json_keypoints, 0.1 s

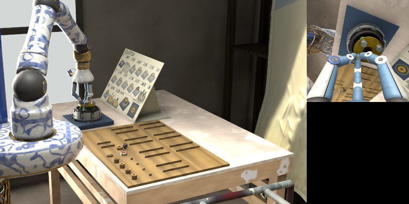R 265 442 108, 1 -1 -100, 99 11 1, 7, tips 0 -11 146, 11 6 145, -10 5 146. Base. Camera 144 -1590 708, 20 94 -29, 98 -21 1
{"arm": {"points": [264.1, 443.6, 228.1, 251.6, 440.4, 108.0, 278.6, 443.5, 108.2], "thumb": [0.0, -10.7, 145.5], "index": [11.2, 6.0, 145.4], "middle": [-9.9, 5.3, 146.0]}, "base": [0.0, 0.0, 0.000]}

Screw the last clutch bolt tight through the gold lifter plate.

{"arm": {"points": [263.9, 443.9, 228.7, 254.3, 445.2, 108.7, 273.0, 438.0, 108.8], "thumb": [0.0, -0.8, 140.0], "index": [-1.2, 1.1, 138.8], "middle": [1.3, -2.3, 139.0]}, "base": [-0.1, 0.0, 0.000]}
